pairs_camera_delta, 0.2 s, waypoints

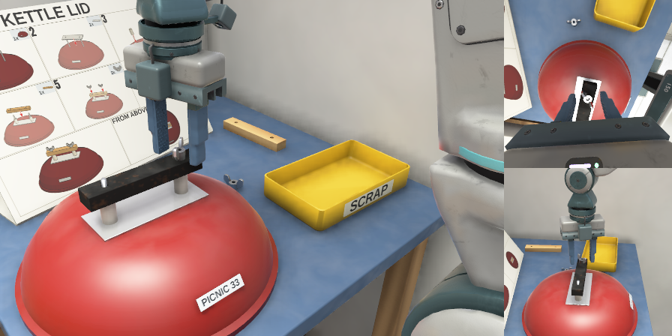R -90 -25 562, -3 87 49, 86 27 -44, 46. Base. Camera 408, 2 -87 -49

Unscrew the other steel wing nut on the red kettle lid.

position x=-1 y=+0 z=+1 rotation rx=-0.7 ry=+24.3 rz=+12.9 | base forward=+0 left=+0 turn_left=+0.0
